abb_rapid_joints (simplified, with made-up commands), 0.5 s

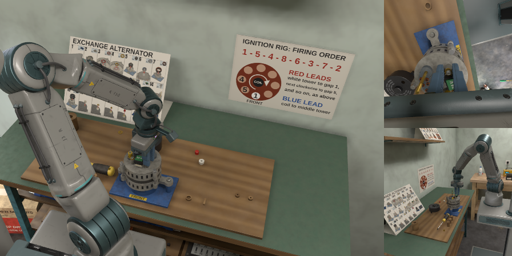R joints -69 31 -83 136 43 49 58, 388 0 181, 0 0 -100, -98 20 0, 15. Torso joints 590. Base. Camera -416 -314 1087, 73 17 -67, 26 -96 4
MoveAbsJ [-69.4,31.2,-82.9,135.6,43.0,49.0,57.8], v10, fine, tool0;
g_MoveTo 14.7;
Set_torso [590.2];
Set_base [0.0,0.0,0.0];

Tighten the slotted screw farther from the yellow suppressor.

MoveAbsJ [-66.3,24.7,-76.5,134.9,35.4,44.7,37.3], v60, fine, tool0;
g_MoveTo 0.0;
Set_base [0.0,0.1,0.0];
